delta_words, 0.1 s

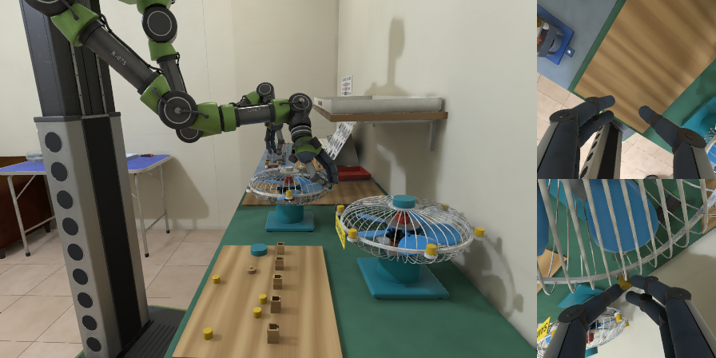R 170 249 892, 56 82 -14, 59 -27 76, 6, tips 0 -14 145, 12 13 146, -12 5 145. L 21 224 1307, 0 100 0, 45 0 -89, 32, tips 0 25 145, 12 -24 146, -12 -24 146. Base. Camera 407, -1 25 97, 100 3 0

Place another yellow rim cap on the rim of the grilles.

R near 1 close 6t500502499i500496499m500500500 L open 1t500500500i500500500m500500500 B500500500
